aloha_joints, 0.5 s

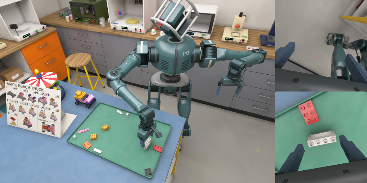R joints 91 29 -100 74 -87 82 -13, 557 -168 61, 0 -1 -100, 85 -53 1, 77. L joints 134 96 -120 144 -81 102 -130, 249 328 147, 0 1 -100, 0 -100 -1, 110. Torso joints 383. Base. Camera 1116 -137 906, -75 -9 -66, -8 100 -5
[2.347, 1.678, -2.091, 2.516, -1.416, 1.782, -2.268, 1.00, 1.592, 0.502, -1.740, 1.289, -1.514, 1.428, -0.233, 0.70, 0.383, 0.000, 0.000, 0.000]

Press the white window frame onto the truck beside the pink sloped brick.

[2.347, 1.678, -2.091, 2.516, -1.416, 1.782, -2.268, 1.00, 1.555, 0.494, -1.751, 1.268, -1.535, 1.390, -0.241, 0.70, 0.384, 0.000, 0.000, 0.000]
